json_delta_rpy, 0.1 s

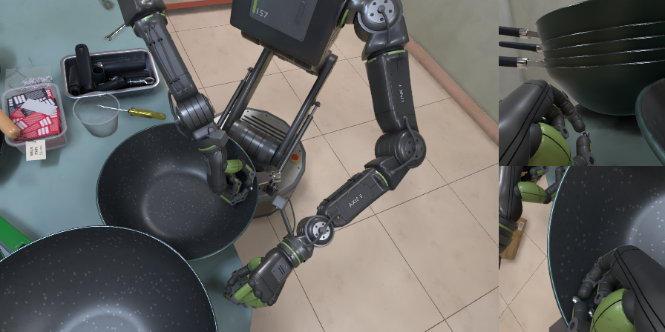R 475 161 80, -43 77 -48, 77 3 -63, 0, tips 18 35 106, 19 56 108, 6 44 68, -10 41 60, -21 40 55. L 692 228 52, 54 -55 -64, -82 -16 -55, 0, tips 18 -35 106, 19 -55 108, 7 -44 66, -10 -41 59, -22 -41 54. Camera 849 244 750, -53 -15 -83, -48 86 16

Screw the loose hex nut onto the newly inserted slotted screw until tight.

{"right": {"grip": 0.01}, "left": {"position": {"x": -2.9, "y": -0.4, "z": 3.7}, "rotation": {"roll": -2.0, "pitch": -2.9, "yaw": -1.0}}}
